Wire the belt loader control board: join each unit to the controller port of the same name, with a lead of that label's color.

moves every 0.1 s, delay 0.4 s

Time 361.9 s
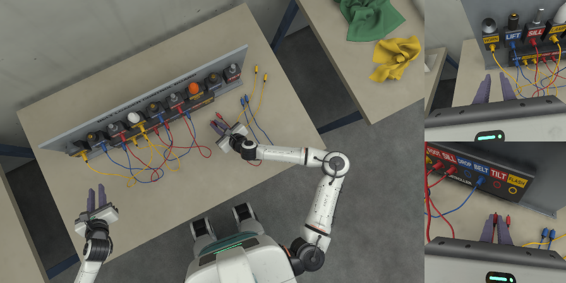C583 R500807305453571553575500567012e604740257 L393762236468570563589500546026e388737127

R482492511501510500500
R486498513501505500500
R490501514
R492503513
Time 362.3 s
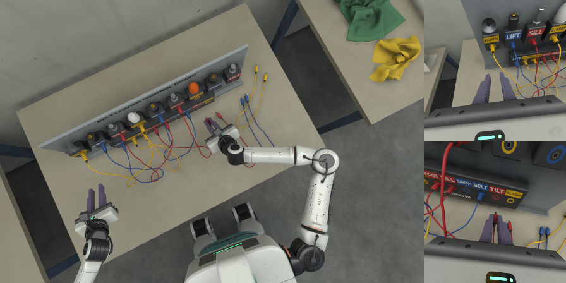C583 R492800307465571561587500549012e589737260 L393763236468570563589500546026e388737127

R496503508
R499501503
hold
hold
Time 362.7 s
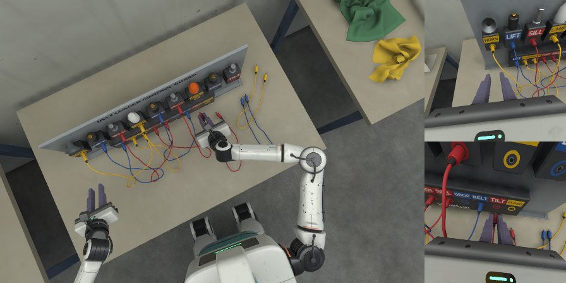C583 R487800314468571563589500545012e582738261 L393762236468570563589500546026e388737127

R498500504
R496500508
R495500509
R496500509
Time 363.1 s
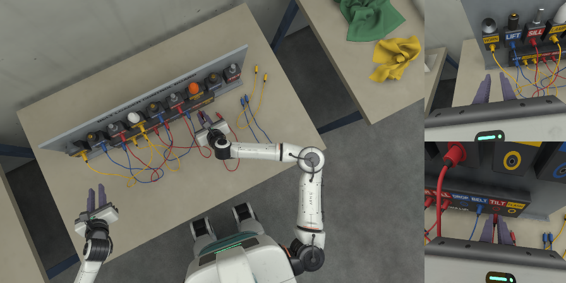C583 R487800314468570563589500546012e582738261 L393762236468570563589500546026e388737127

R496500509
R495500510
R495500510
R496500509
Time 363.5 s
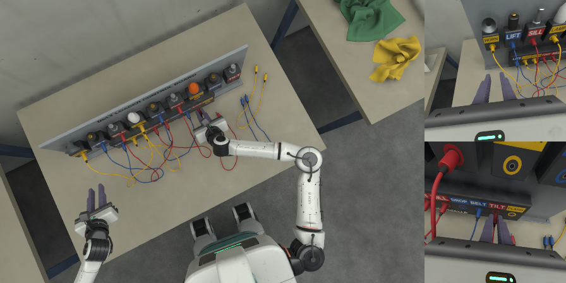C583 R485800317468571563589500546012e579738261 L393762236468570563589500546026e388737127

R496500508
R497500507501500501500
R499499503
R501499499
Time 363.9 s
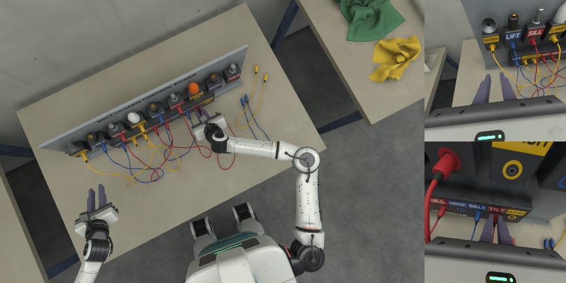C583 R484800319468572562589500545012e578739261 L393762236468570563589500546026e388737127

hold
hold
R500499499
hold
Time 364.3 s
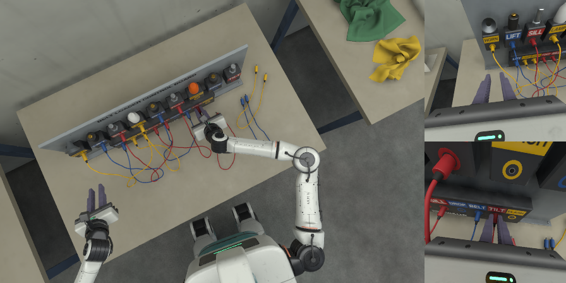C583 R484800319468571563589500545012e578739261 L393763236468570563589500546026e388737127

R501499499500500500514
hold
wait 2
R501499498
R505492491
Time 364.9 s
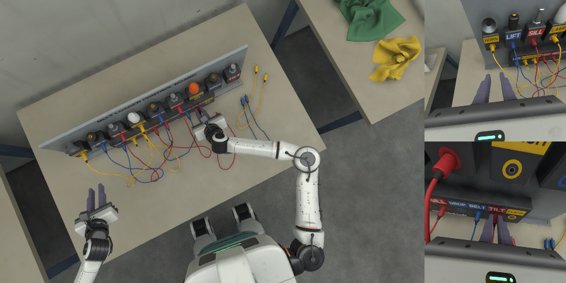C583 R484800319468571563589500545012e578739261 L393763236468570563589500546026e388737127

R511484483e516487498
R524484482500497500500e530487496
R536491486500493500500e547492492
R545498489500490500500
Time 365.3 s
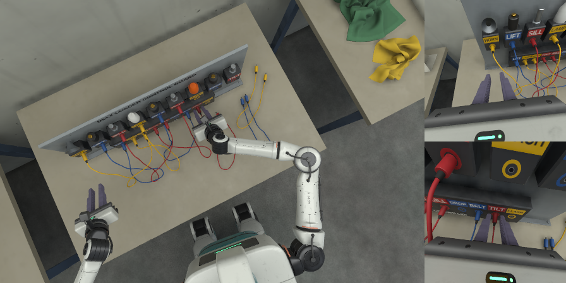C583 R485799317468571563589500545026e580738261 L393763236468570563589500546026e388737127

R547504490499488500500
R541515491499488500500
R533526492500489500500
R522528493500491499500
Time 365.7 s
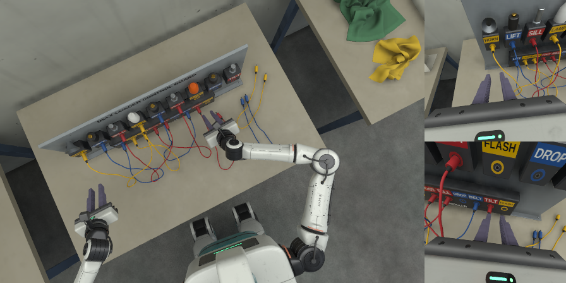C583 R502794310461570559583500555026e598734258 L393763236468570563589500545026e388737127

R513521496500494499500
R505511498
hold
hold
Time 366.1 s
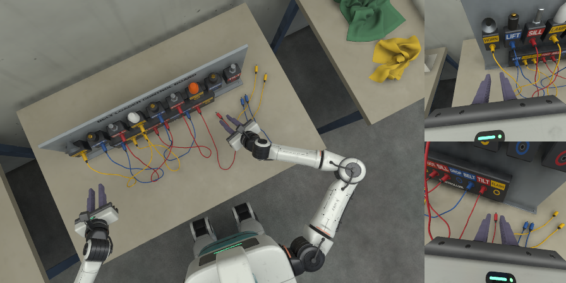C583 R514803307453570553575500566026e617739251 L393762236468570563589500546026e388737127

hold
R495505507e492498505
R489511513499499500500
R485516517
R485517518
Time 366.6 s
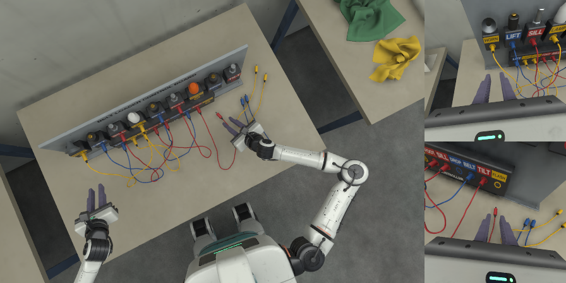C583 R516805307452571552573500568026e618741250 L393762236468570563589500546026e388737127

R488515515
R492515509
R495514505
R497512503
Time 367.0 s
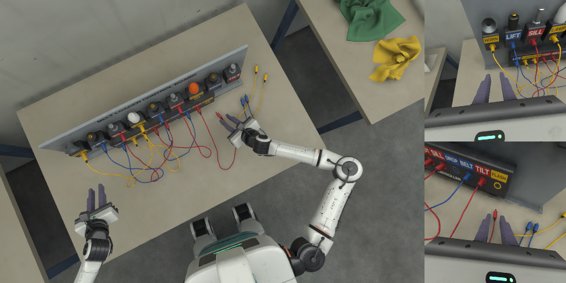C583 R511811312452571551573500569026e610742254 L393763236468570563589500546026e388736127

R499507502
hold
hold
R500500500500500500474
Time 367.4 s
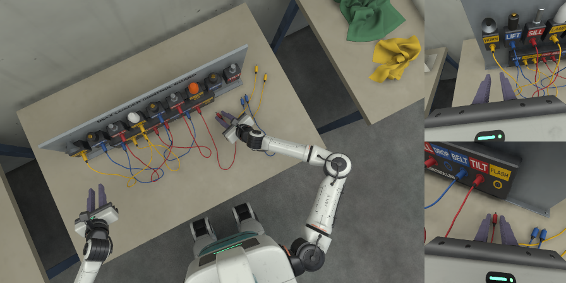C583 R507818316452571551573500569026e606746256 L393762236468570563589500546026e388736127

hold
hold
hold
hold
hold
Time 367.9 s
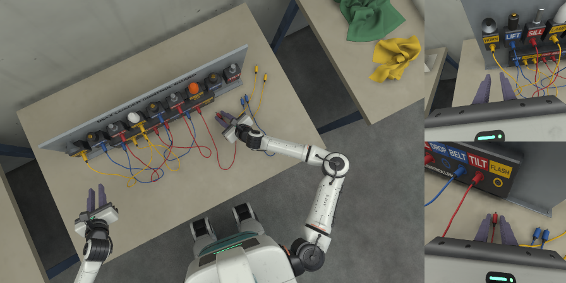C583 R507818316452571551573500569024e606746256 L393762236468570563589500546026e388736127

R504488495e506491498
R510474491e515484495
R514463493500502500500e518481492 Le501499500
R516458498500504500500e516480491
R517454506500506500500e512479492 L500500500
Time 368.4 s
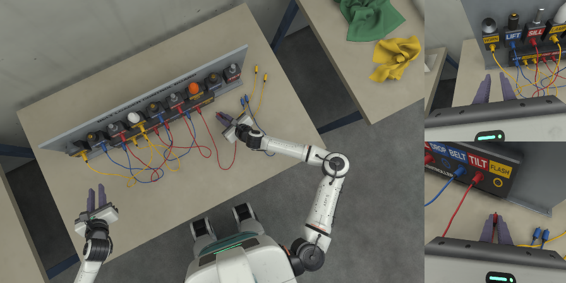C583 R507818316452571551573500569013e607745255 L393763236468570563589500546026e388737127

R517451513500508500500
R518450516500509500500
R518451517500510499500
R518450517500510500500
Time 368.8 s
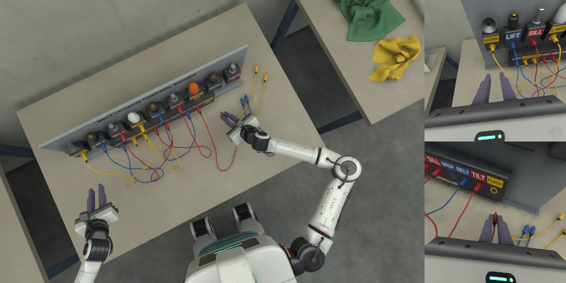C583 R514801314454571553576500566013e614736252 L393763236468570563589500546026e388737127

R517452517500509500500e499480496
R513462518500508500500
R506474519500506500500
R499490519
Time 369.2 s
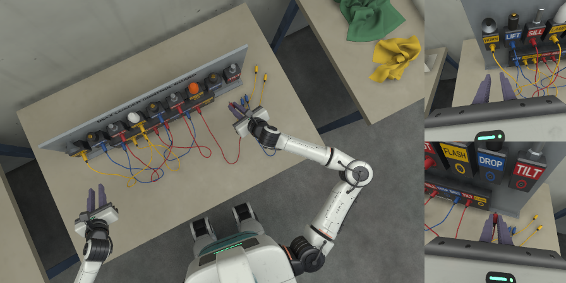C583 R521779321461571559584500554013e616729250 L393762236468570563589500546026e388736127

R494500517
R495503511
R498501504
hold
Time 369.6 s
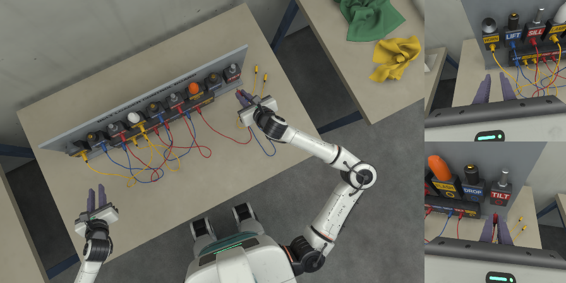C583 R526764329467571562589501546013e612723250 L393763236468570563589500546026e388737127

hold
R498501504
R497501507
R496500508
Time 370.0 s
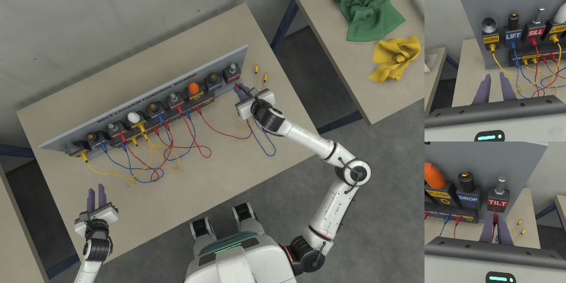C583 R524765333467571563589501546013e610724251 L393762236468570563589500546026e388737127

R496500509
R495500509
R495500510
R495500511
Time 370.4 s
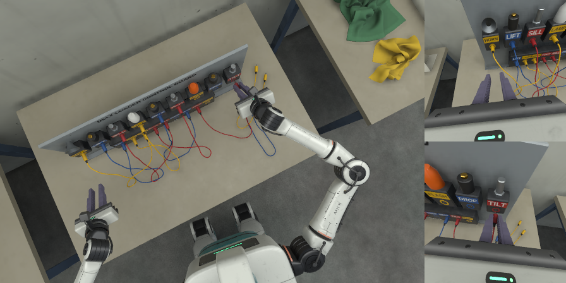C583 R523765335467571563589501546013e608724252 L393763236468570563589500546026e388737127

R495500512
R495500512
R497500508
R499500504
